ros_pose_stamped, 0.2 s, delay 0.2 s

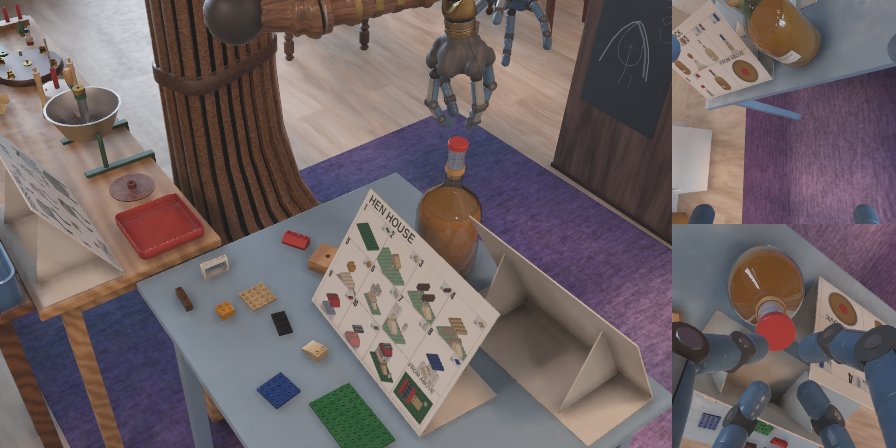R 734 -154 416, 13 1 -99, 86 -51 11, 40, tips 0 -31 179, 29 0 178, 0 29 179, -30 0 178. L 625 255 382, 27 -74 -61, -96 -26 -11, 195, tips 0 110 179, 110 0 179, 0 -110 179, -110 0 179. Base. Camera 1307 -1379 1257, -45 61 -65, 81 59 0
right_pose: {position: {x: 0.7338, y: -0.1541, z: 0.4163}, orientation: {x: 0.865, y: 0.497, z: 0.060, w: 0.026}}
right_gripper: {position: 0.0403}
right_thumb: {thumb_x: 0.0000, thumb_y: -0.0305, thumb_z: 0.1787}
right_index: {index_x: 0.0294, index_y: 0.0002, index_z: 0.1784}
right_middle: {middle_x: 0.0000, middle_y: 0.0294, middle_z: 0.1786}
right_ring: {ring_x: -0.0295, ring_y: 0.0000, ring_z: 0.1783}
left_pose: {position: {x: 0.6254, y: 0.2551, z: 0.3821}, orientation: {x: 0.699, y: -0.563, z: 0.378, w: 0.228}}
left_gripper: {position: 0.1954}
left_thumb: {thumb_x: 0.0000, thumb_y: 0.1098, thumb_z: 0.1788}
left_index: {index_x: 0.1099, index_y: 0.0000, index_z: 0.1788}
left_middle: {middle_x: 0.0000, middle_y: -0.1099, middle_z: 0.1788}
left_ring: {ring_x: -0.1099, ring_y: 0.0000, ring_z: 0.1788}
base: {forward: 0.0000, left: 0.0000, turn_left: 0.000}

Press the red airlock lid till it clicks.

right_pose: {position: {x: 0.7268, y: -0.1851, z: 0.4535}, orientation: {x: 0.842, y: 0.493, z: 0.197, w: 0.095}}
right_gripper: {position: 0.0845}
right_thumb: {thumb_x: 0.0000, thumb_y: -0.0523, thumb_z: 0.1787}
right_index: {index_x: 0.0527, index_y: 0.0002, index_z: 0.1784}
right_middle: {middle_x: 0.0000, middle_y: 0.0520, middle_z: 0.1786}
right_ring: {ring_x: -0.0521, ring_y: 0.0001, ring_z: 0.1783}
left_pose: {position: {x: 0.6250, y: 0.2545, z: 0.3821}, orientation: {x: 0.699, y: -0.563, z: 0.378, w: 0.228}}
